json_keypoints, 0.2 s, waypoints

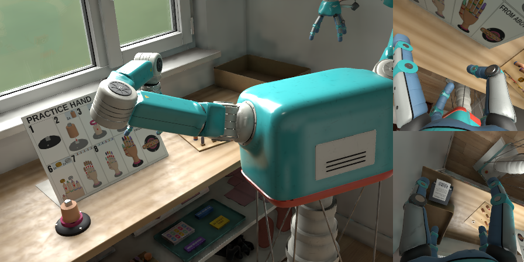R 437 -323 328, 0 0 -100, 0 100 0, 126, tips 0 -73 123, 72 0 123, 0 72 123, -72 0 123. L 282 415 174, 0 0 -100, 100 10 0, 37, tips 0 29 122, 95 0 109, 0 -21 121, -92 0 112. Base. Camera -936 691 797, 84 -28 -46, -35 -93 -7
{"right": {"points": [437.4, -323.4, 448.0, 437.3, -396.4, 328.0, 437.4, -250.3, 328.0], "thumb": [0.0, -72.6, 123.2], "index": [72.4, 0.0, 123.3], "middle": [0.0, 72.4, 123.3], "ring": [-72.4, 0.0, 123.3]}, "left": {"points": [282.2, 414.7, 294.3, 310.5, 417.9, 174.3, 253.8, 412.3, 174.3], "thumb": [0.0, 29.3, 121.9], "index": [95.4, 0.0, 109.1], "middle": [0.0, -21.0, 121.1], "ring": [-92.4, 0.0, 111.9]}, "base": [0.0, 0.0, 0.000]}

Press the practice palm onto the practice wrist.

{"right": {"points": [437.4, -323.7, 448.0, 437.3, -396.7, 328.0, 437.3, -250.6, 328.1]}, "left": {"points": [318.2, 377.2, 300.0, 342.3, 380.1, 180.1, 295.1, 375.0, 179.9], "thumb": [0.0, 25.4, 121.6], "index": [94.9, 0.0, 109.9], "middle": [0.0, -20.8, 120.9], "ring": [-94.7, 0.0, 109.3]}}
